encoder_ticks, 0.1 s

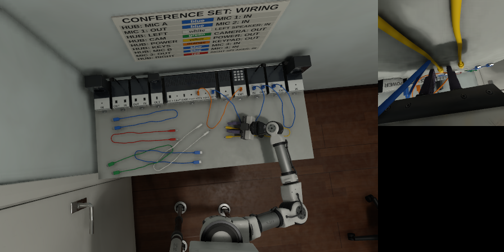R joints 87 66 -100 97 118 -71 96, 662 -87 16, 7 81 -59, -100 8 -1, 28. Torso joints 674. Base. Camera 489 109 1319, 13 1 -99, 4 -100 0
3035,2795,909,3156,3395,1241,3142,28,674,0,0,2048

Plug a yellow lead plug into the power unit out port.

3035,2796,909,3156,3395,1241,3142,0,674,0,0,2048
